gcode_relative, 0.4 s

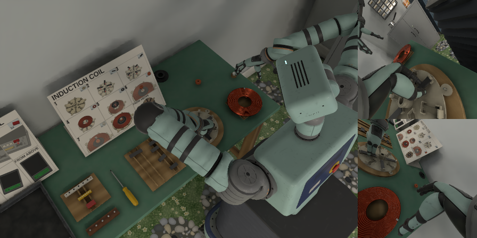R 434 -239 911, 0 0 -100, 82 57 0, 81, tips 13 -10 103, 20 89 104, 5 90 105. L 382 42 789, 0 0 -100, 5 100 0, 4, tips 13 -27 104, 13 -51 105, 6 -37 58. Base. Camera -51 561 1960, 41 -35 -84, -65 -76 0

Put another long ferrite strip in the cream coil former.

T2 G91 G1 X0.0 Y0.0 Z0.0 A0.0 B0.0 C0.0 S5.9
T2 M100 (thumb) 0.0 5.8 0.9
T2 M100 (index) -0.6 -5.5 1.0
